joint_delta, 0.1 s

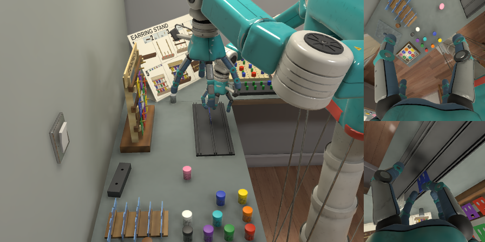R joints 9 56 -32 115 44 -80 50, 358 -366 84, 17 -2 -98, 97 -15 17, 72, tips 0 -58 123, 1 0 119, 0 28 123, -30 0 123. L joints 91 42 -62 92 -81 102 -19, 456 120 428, 0 0 -100, 1 -100 0, 126, tips 0 73 123, 73 0 123, 0 -73 123, -73 0 123. Torso joints 590. Base. Camera 559 860 812, -5 -84 -54, -100 8 -3

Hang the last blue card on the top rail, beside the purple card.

R530484488452533479477501t500500500i500500500m500500500r500500500
